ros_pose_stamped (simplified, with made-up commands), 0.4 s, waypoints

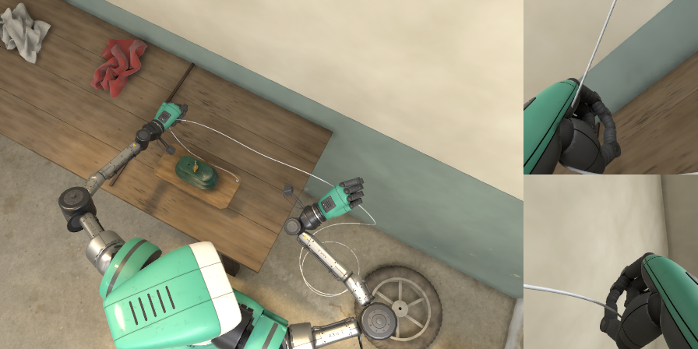R 545 -251 468, 79 -57 -22, 17 -13 98, 0, tips 17 40 106, 19 50 107, 6 45 63, -10 43 56, -22 42 51. L 646 432 77, 57 -7 -82, -81 11 -58, 0, tips 17 -41 106, 20 -50 107, 7 -45 63, -10 -43 56, -22 -42 51. Base. Camera -6 -181 1776, 32 14 -94, 46 -89 3
right_pose: {position: {x: 0.5448, y: -0.2508, z: 0.4678}, orientation: {x: 0.695, y: 0.354, z: 0.287, w: 0.556}}
right_gripper: {position: 0.0000}
right_thumb: {thumb_x: 0.0174, thumb_y: 0.0399, thumb_z: 0.1062}
right_index: {index_x: 0.0194, index_y: 0.0499, index_z: 0.1073}
right_middle: {middle_x: 0.0065, middle_y: 0.0448, middle_z: 0.0626}
right_ring: {ring_x: -0.0100, ring_y: 0.0431, ring_z: 0.0558}
right_little: {little_x: -0.0218, little_y: 0.0417, little_z: 0.0509}
left_pose: {position: {x: 0.6459, y: 0.4325, z: 0.0774}, orientation: {x: -0.629, y: 0.716, z: -0.225, w: 0.202}}
left_gripper: {position: 0.0000}
left_thumb: {thumb_x: 0.0169, thumb_y: -0.0406, thumb_z: 0.1060}
left_index: {index_x: 0.0196, index_y: -0.0497, index_z: 0.1072}
left_middle: {middle_x: 0.0066, middle_y: -0.0446, middle_z: 0.0632}
left_ring: {ring_x: -0.0105, ring_y: -0.0429, ring_z: 0.0562}
left_little: {little_x: -0.0221, little_y: -0.0418, little_z: 0.0513}
base: {forward: 0.0000, left: 0.0000, turn_left: 0.000}

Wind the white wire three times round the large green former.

right_pose: {position: {x: 0.5447, y: -0.2585, z: 0.4696}, orientation: {x: 0.695, y: 0.354, z: 0.287, w: 0.556}}
right_thumb: {thumb_x: 0.0184, thumb_y: 0.0475, thumb_z: 0.1025}
right_index: {index_x: 0.0210, index_y: 0.0439, index_z: 0.1036}
right_middle: {middle_x: 0.0064, middle_y: 0.0441, middle_z: 0.0632}
right_ring: {ring_x: -0.0099, ring_y: 0.0427, ring_z: 0.0558}
right_little: {little_x: -0.0214, little_y: 0.0414, little_z: 0.0512}
left_pose: {position: {x: 0.5708, y: 0.4520, z: 0.0455}, orientation: {x: -0.657, y: 0.701, z: -0.202, w: 0.190}}
left_thumb: {thumb_x: 0.0214, thumb_y: -0.0607, thumb_z: 0.0917}
left_index: {index_x: 0.0240, index_y: -0.0311, index_z: 0.0919}
left_middle: {middle_x: 0.0066, middle_y: -0.0441, middle_z: 0.0639}
left_ring: {ring_x: -0.0107, ring_y: -0.0432, ring_z: 0.0559}
left_little: {little_x: -0.0218, little_y: -0.0418, little_z: 0.0513}
base: {forward: 0.0002, left: -0.0002, turn_left: 0.000}
